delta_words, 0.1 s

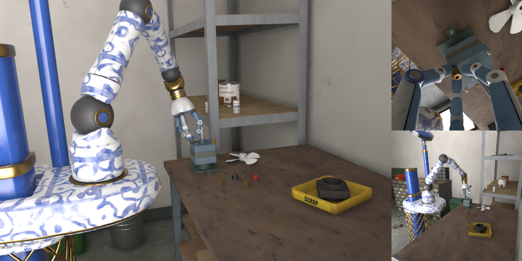R -31 300 1273, 26 95 -16, 73 -30 -62, 17, tips 0 -16 146, 15 8 147, -14 8 146. Base. Camera 420, -1 21 98, 100 5 0

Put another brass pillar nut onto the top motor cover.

R left 1 tipnear 8 ccw 29 tipleft 5 open 3t500499500i502501500m499500499 B500500500
